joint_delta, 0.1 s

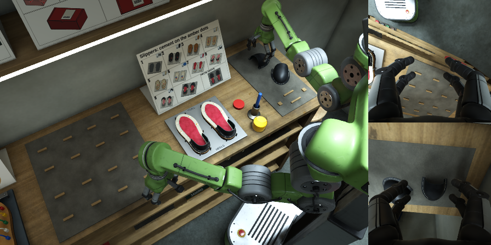R joints 32 12 65 25 48 -130 30, 514 -468 103, -1 1 -100, 97 -26 -1, 88, tips 19 -52 147, 18 52 147, -18 51 147, -18 -52 147. L joints 29 -19 96 41 108 161 -10, 436 391 184, 0 0 -100, 0 100 0, 62, tips 19 39 147, 18 -39 147, -18 -39 146, -18 39 147. Torso joints 743. Base. Camera 144 650 1192, 33 -44 -84, -81 -59 0

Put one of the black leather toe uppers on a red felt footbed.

R522556429487461557497501t500499500i500500500m500500500r500500500 L501500500500500500499501t500500500i500500500m500500500r500501500 B500500500
